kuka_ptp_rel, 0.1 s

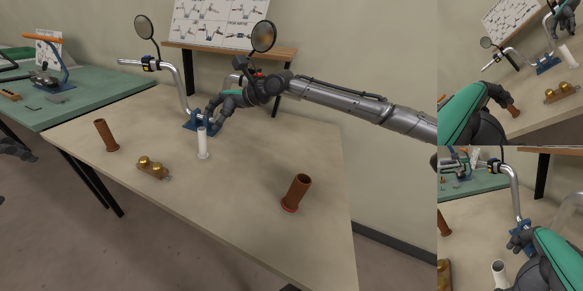R joints 104 44 -87 90 94 -41 46, 640 -36 168, -9 61 -79, 98 19 4, 66, tips 15 6 124, 23 87 125, 6 87 126, -10 40 66, -21 39 59. L joints 91 127 -76 139 116 -23 -21, 422 349 186, 43 -17 -89, -83 31 -46, 66, tips 15 -6 124, 23 -87 126, 7 -87 125, -10 -41 66, -22 -39 59. Torso joints 158. Base. Head -6 26. Camera 197 -9 427, 77 -9 -64, -10 -100 2

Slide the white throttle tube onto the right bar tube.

R: PTP_REL {A1 -0.09, A2 -0.21, A3 -0.18, A4 -0.23, A5 -0.36, A6 0.00, A7 0.85}
L: PTP_REL {A1 0.05, A2 0.02, A3 -0.05, A4 -0.01, A5 0.05, A6 -0.02, A7 -0.08}
L: GRIP(65.8)
